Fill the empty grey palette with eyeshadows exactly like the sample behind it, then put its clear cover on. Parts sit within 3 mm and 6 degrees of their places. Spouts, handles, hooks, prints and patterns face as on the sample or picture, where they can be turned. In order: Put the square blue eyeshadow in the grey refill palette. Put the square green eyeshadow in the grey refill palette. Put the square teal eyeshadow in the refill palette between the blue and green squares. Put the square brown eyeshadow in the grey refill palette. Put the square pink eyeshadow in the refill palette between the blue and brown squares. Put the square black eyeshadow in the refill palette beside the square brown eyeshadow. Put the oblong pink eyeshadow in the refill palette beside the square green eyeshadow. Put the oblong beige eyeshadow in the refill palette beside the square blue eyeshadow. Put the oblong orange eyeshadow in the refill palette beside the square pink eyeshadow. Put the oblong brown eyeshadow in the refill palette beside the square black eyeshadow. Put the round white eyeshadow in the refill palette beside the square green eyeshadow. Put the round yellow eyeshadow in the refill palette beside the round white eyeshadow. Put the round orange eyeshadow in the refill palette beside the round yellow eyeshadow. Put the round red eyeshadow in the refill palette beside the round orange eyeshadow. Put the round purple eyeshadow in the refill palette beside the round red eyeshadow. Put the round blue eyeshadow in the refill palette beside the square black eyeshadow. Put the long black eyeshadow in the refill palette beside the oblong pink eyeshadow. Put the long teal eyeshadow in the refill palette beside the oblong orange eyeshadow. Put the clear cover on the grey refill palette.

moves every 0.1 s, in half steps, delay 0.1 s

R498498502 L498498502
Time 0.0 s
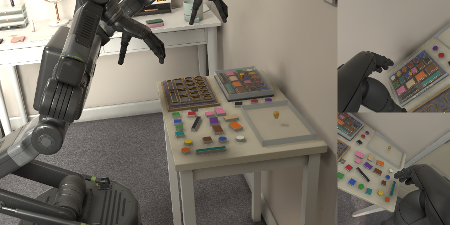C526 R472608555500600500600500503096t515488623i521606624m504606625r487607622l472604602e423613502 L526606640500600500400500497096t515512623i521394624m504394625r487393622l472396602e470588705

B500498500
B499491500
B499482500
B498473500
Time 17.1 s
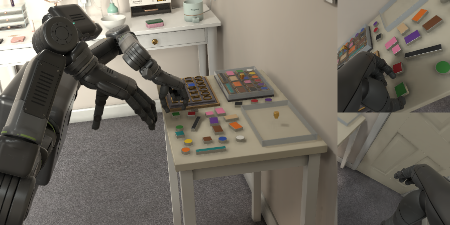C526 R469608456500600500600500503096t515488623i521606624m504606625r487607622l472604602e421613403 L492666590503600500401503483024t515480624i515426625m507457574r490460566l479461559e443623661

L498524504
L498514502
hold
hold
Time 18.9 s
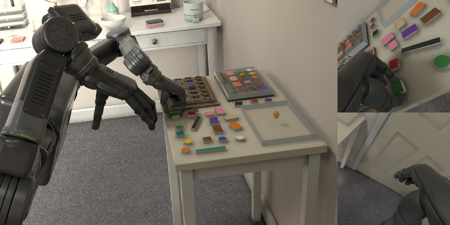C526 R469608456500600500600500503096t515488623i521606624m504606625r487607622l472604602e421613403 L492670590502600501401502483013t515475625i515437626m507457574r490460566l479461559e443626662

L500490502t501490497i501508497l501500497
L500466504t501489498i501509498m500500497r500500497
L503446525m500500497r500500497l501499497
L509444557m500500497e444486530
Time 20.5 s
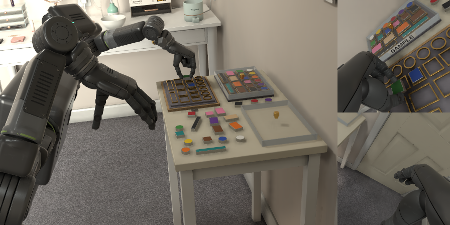C526 R469608457500600500600500503096t515488623i521606624m504606625r487607622l472604602e421613403 L504660653502600500401502487012t515473625i515437626m506455563r490458556l478459551e406632674

L505514541
hold
L500500502
hold
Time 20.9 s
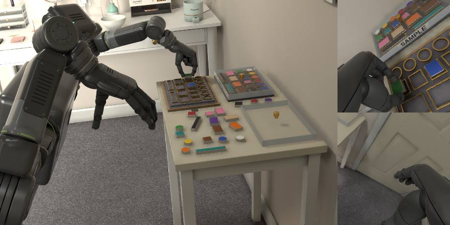C526 R469608457500600500600500503096t515488623i521606624m504606625r487607622l472604602e421613403 L505662661503600500401503488012t515473625i515437626m506455563r490457556l478459551e405632674

hold
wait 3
L498496496
hold
hold
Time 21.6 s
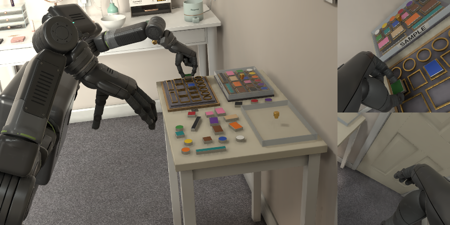C526 R469608457500600500600500503096t515488623i521606624m504606625r487607622l472604602e421613403 L505663660503600500401503487012t515473625i515437626m506455563r490457556l478459551e405632674

L498498500
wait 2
L498500500500502500500
L500504500500502502500
L500508500
L500508498
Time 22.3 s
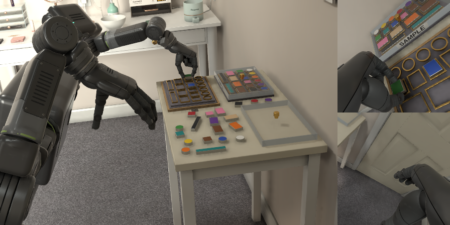C526 R469608457500600500600500503096t515488623i521606624m504606625r487607622l472604602e421613403 L505663660502600500401502488012t515473625i515437626m506455563r490457556l478459551e405632674

L498506500
hold
hold
hold
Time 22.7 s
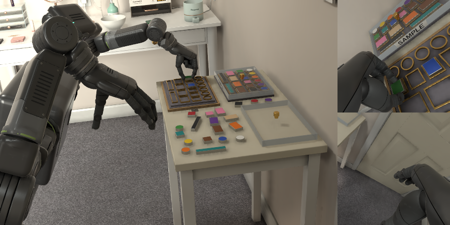C526 R469608457500600500600500503096t515488623i521606624m504606625r487607622l472604602e421613403 L505665660502600500401502488012t515473625i515437626m506455563r490457556l478459551e405632674

Lt500495499i501505499
Lt501500500i500501500
Lt500501500i500499500
Lt500502500i500498500
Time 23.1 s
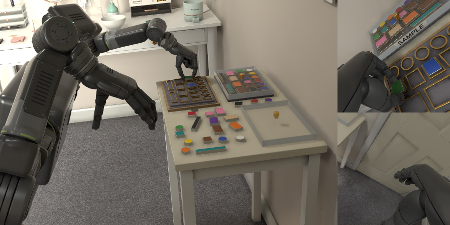C526 R469608457500600500600500503096t515488623i521606624m504606625r487607622l472604602e421613403 L505665660502600500401502488013t515474625i515436626m506455563r490457556l478459551e405632674

Lt500503500i500498500
Lt500504500i500498500
Lt500506500i500493499m500502503r500500503l500501502
Lt500507500m500501503r500501504l500502505
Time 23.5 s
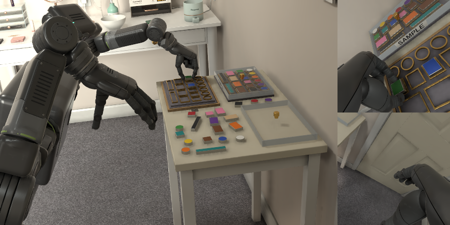C526 R469608457500600500600500503096t515488623i521606624m504606625r487607622l472604602e421613403 L505665660502600500401502488015t515475624i515434626m506455563r490457556l478459551e405632674

Li499492499m500501507r500502507
Lt499507500m500500506
Li499494501m500500506r500500503l501500502
Lt500501500m500500505r500500504l501500504
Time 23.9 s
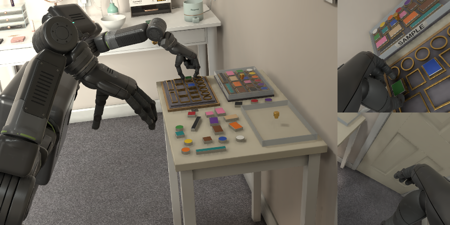C526 R469608457500600500600500503096t515488623i521606624m504606625r487607622l472604602e421613403 L506664660502600500401502488020t515476624i515427625m506456570r490460563l478461556e405632674

Lt500495500i501505500m500500502r500500502l501500502
Lt500492499i501510499m500500497r500500497l500499498
Lm500500497r500500497l501500497
Lm500500497r500500497l501500497
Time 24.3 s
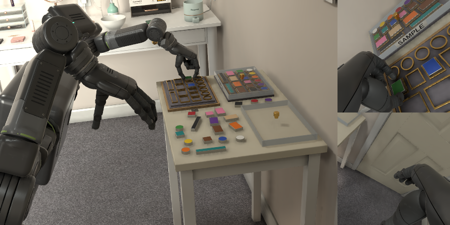C526 R469608457500600500600500503096t515488623i521606624m504606625r487607622l472604602e421613403 L505665660502600500401502488015t515473623i515428625m506456571r490459563l479460557e405632674

Lm500500497r500500497l501499498
Li501506499l500500498
Lt500497500i500505499m500500497r500500497l500500498
Lt500498500i500504499m500500497r500499498l500499498
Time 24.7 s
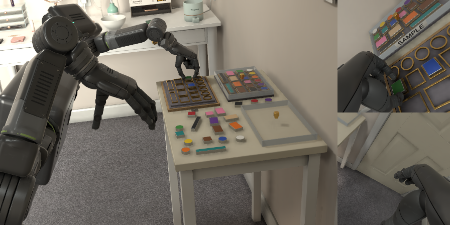C526 R469608457500600500600500503096t515488623i521606624m504606625r487607622l472604602e421613403 L505665660502600500401502488015t515473623i515428625m506456567r490459560l479460554e405632674

Lt500499500i500503499m500499499l500499499
Lt501500500i500502500r499499500l500500501
Lt500501500i500501500m500500502r500500502
L498496500m500500503
L496496500t500503500i500501500m500501504r500500503l501501502
L495488491t500505501i500499500m500500506r500500504l501502503
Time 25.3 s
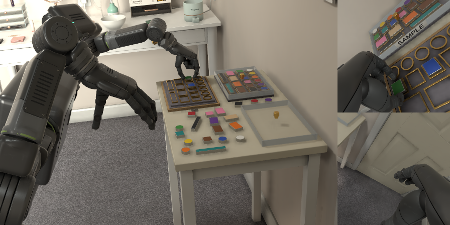C526 R469608457500600500600500503096t515488623i521606624m504606625r487607622l472604602e421613403 L505665660502600500401502488017t515474624i515428625m506456568r490459560l479460554e405632674

L494476479m500500502l501502503
L493472453t500505501m500500502l500501502
L493478421500498500500t500502500m500500502r500500502l500500502
L490488396500496500500
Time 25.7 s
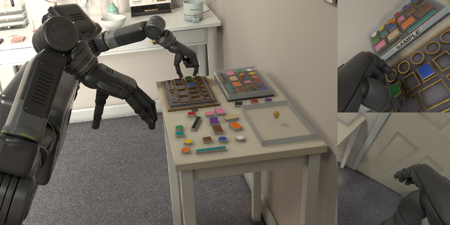C526 R469608457500600500600500503096t515488623i521606624m504606625r487607622l472604602e421613403 L505661655502600500401502488022t515479625i515427625m506457572r490459564l479462558e406632674

L489496386500496500500m500500502e536488498
L488498382500496500500r500501501l500499501e545484495
L488498382500496500500e555482490
L487498384500496500500e564482487
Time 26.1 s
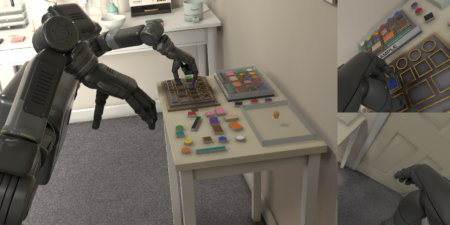C526 R469608457500600500600500503096t515488623i521606624m504606625r487607622l472604602e421613403 L503660633502600500401502485022t515479625i515427625m506457574r490459566l479461559e412630673

L487498384
L487498384500496500500
L487498384
L487498384500496500500
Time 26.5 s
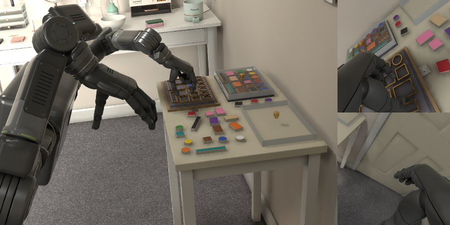C526 R469608456500600500600500503096t515488623i521606624m504606625r487607622l472604602e421613403 L501661611502600501402502483022t515479625i515427625m506457574r490460566l479461559e425626670

L487498384498496500500e599472447
L487498384498496500500e600468435
L487498384500496500500e602464423
L488498382500496500500
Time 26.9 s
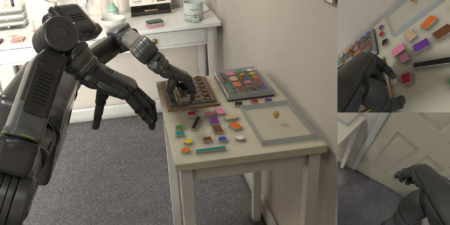C526 R469608456500600500600500503096t515488623i521606624m504606625r487607622l472604602e421613403 L499660588502600500402502480022t515479625i515427625m506457574r490460566l479461559e444621660

L487500384
L487500386498496500500
L489502392e573478396
L490510412500498500500e555484410
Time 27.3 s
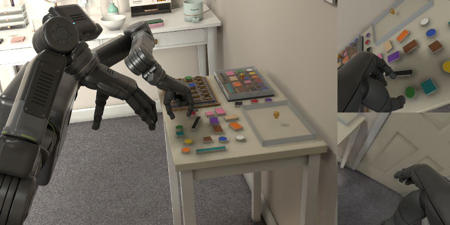C526 R469608456500600500600500503096t515488623i521606624m504606625r487607622l472604602e421613403 L496661566502600501403502478022t515479625i515427625m506457574r490460566l479461559e463616642

L493520441500498500500e537500438
L495524471
L497514490
hold
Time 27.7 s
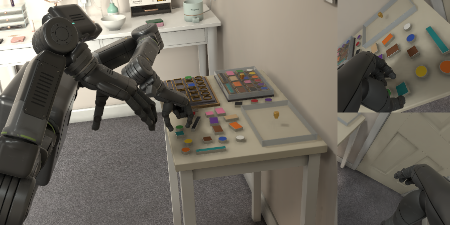C526 R469608456500600500600500503096t515488623i521606624m504606625r487607622l472604602e421613403 L495665555502600501403502477022t515479625i515427625m506457574r490460566l479461559e471615628

hold
hold
hold
hold
L500500504
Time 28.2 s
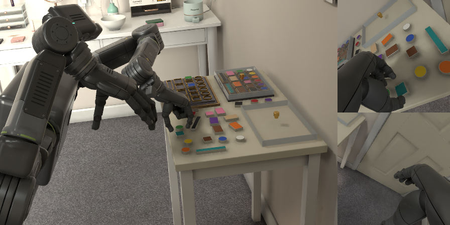C526 R469608456500600500600500503096t515488623i521606624m504606625r487607622l472604602e421613403 L495665555502600501403502477022t515479625i515427625m506457574r490460566l479461559e471615628

L499500506
hold
hold
hold
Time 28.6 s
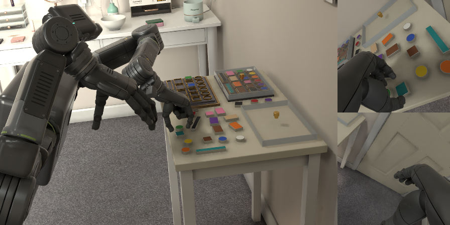C526 R469608456500600500600500503096t515488623i521606624m504606625r487607622l472604602e421613403 L496665555502600501403502477022t515479625i515427625m506457574r490460566l479461559e471616629

L498508502
L496520502
L496526502
L498524500
hold
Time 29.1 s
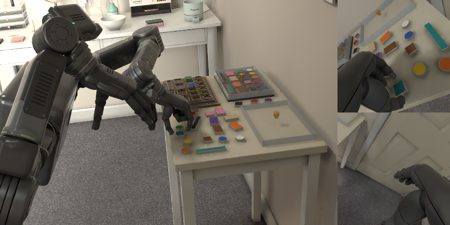C526 R469608456500600500600500503096t515488623i521606624m504606625r487607622l472604602e421613403 L495668555502600501403502477022t515479625i515427625m506457574r490460566l479461559e472618629

L498504502
hold
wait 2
Lt500495500i500505500
hold
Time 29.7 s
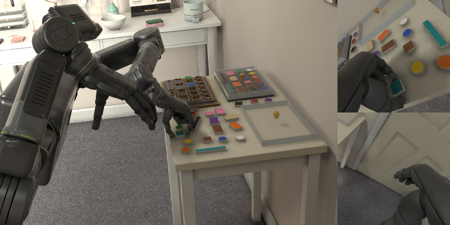C526 R469608456500600500600500503096t515488623i521606624m504606625r487607622l472604602e421613403 L495670555502600501403502477022t515479625i515427625m506457574r490460566l479461559e472619628

Lt500495500i500505500
Lt500495500i500505500
Lt500495500i500505500
Lt500495500i500505500
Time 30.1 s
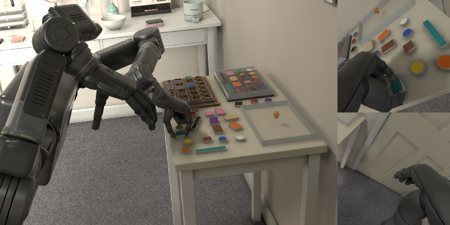C526 R469608456500600500600500503096t515488623i521606624m504606625r487607622l472604602e421613403 L495670555502600501403502477014t515474625i515433626m506457574r490460566l479461559e472619628

Lt500499500i500502500
Lt500495498i500506498m500500499r500500499l500500499
Lt500491497i501509497m500500497r500500497l500500497
Ll501500497
L499488506t500490498i501508498m500500497r500500497
L500472514t501491498m500500497r500500497l501499498
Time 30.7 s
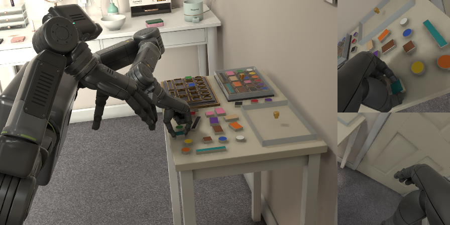C526 R469608456500600500600500503096t515488623i521606624m504606625r487607622l472604602e421613403 L495670555502600501403502477011t515472624i515436625m506457572r490460563l479461557e472619628

L503462541m500500497l500500498
L507470575500502500500m500500497r500500497l500500498e451490577
L510482604500504500500m500500497r500500497l500500498
L510490618500506500500
